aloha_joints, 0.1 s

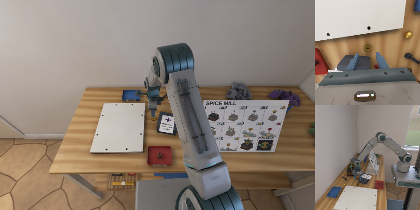R joints -16 49 -1 96 2 36 109, 585 142 79, -1 0 -100, 100 -9 -1, 50. Torso joints 592. Base. Head -3 49. Camera 2 147 801, 66 -3 -75, -5 -100 0
[-0.279, 0.850, -0.023, 1.669, 0.032, 0.628, 1.896, 0.45, 0.592, 0.000, 0.000, 0.000, -0.051, 0.849]

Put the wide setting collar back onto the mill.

[-0.312, 0.908, -0.066, 1.666, 0.093, 0.568, 2.026, 0.45, 0.592, 0.000, 0.000, 0.000, -0.051, 0.849]
